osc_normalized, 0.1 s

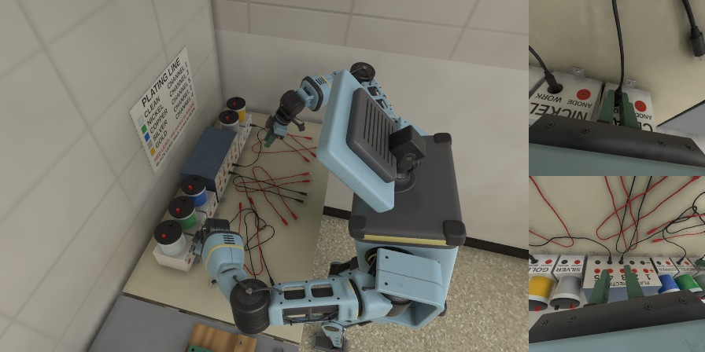R 493 -303 221, 40 15 -91, -34 94 0, 26. L 631 147 51, 44 0 -90, -1 100 0, 11. Base. Camera 263 596 1109, 17 -62 -77, -96 -27 1

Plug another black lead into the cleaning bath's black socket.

[0.000, 0.000, 0.000, 0.000, 0.000, 0.000, 0.53, 0.000, 0.000, 0.003, 0.000, 0.005, 0.000, 0.53, 0.000, 0.000, 0.000]
